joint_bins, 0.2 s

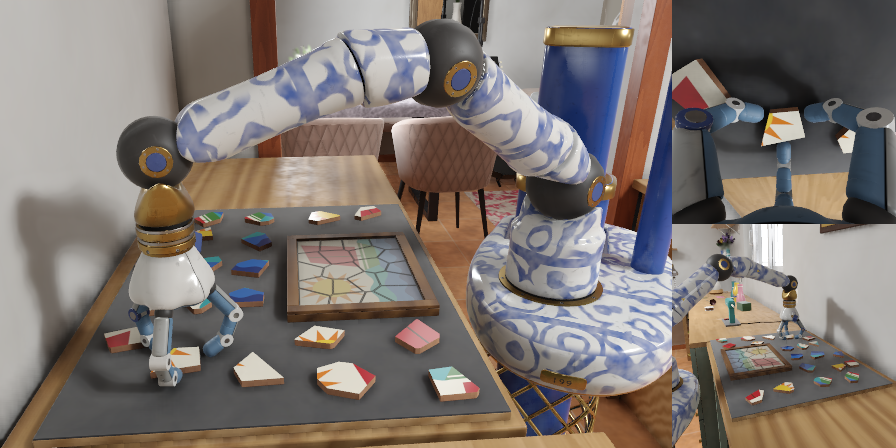R joints 30 50 -21 63 17 71 -132, 509 -382 14, 0 0 -100, 14 99 0, 50, tips 0 -33 134, 29 16 134, -29 16 134. Torso joints 469. Base. Camera 941 0 407, -85 -37 -37, -39 92 0

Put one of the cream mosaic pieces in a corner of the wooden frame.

128 127 128 127 128 130 128 75 128 128 128 128 128 128 128 128 128 128 128 128 128
